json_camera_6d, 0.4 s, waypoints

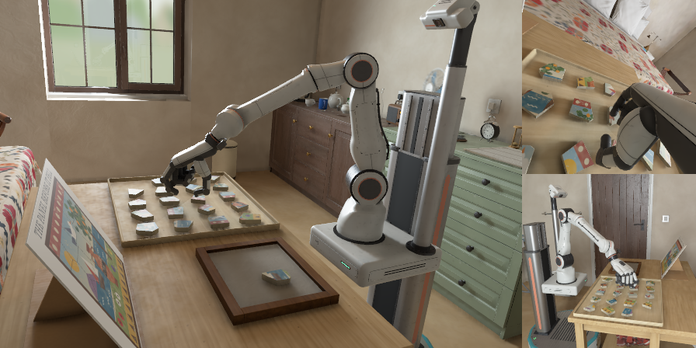R -244 73 1353, -8 95 29, -100 -9 2, 29, tips 23 32 154, 23 101 156, 9 62 105, -14 57 94, -31 55 84. Base. Camera 529, 7 -95 -30
{"arm": {"position": [-0.244, 0.073, 1.353], "rotation": [-0.042, 0.290, -0.956, -0.996, -0.089, 0.017], "gripper": 0.029, "thumb": [0.023, 0.032, 0.154], "index": [0.023, 0.101, 0.156], "middle": [0.009, 0.062, 0.105], "ring": [-0.014, 0.057, 0.094], "little": [-0.031, 0.055, 0.084]}, "base": [0.000, 0.000, 0.000]}

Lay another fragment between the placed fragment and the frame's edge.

{"arm": {"position": [-0.331, 0.029, 1.473], "rotation": [0.277, 0.300, -0.913, -0.957, -0.001, -0.291], "gripper": 0.029, "thumb": [0.023, 0.032, 0.154], "index": [0.023, 0.101, 0.156], "middle": [0.009, 0.062, 0.105], "ring": [-0.014, 0.057, 0.094], "little": [-0.030, 0.055, 0.084]}, "base": [0.000, 0.000, 0.000]}
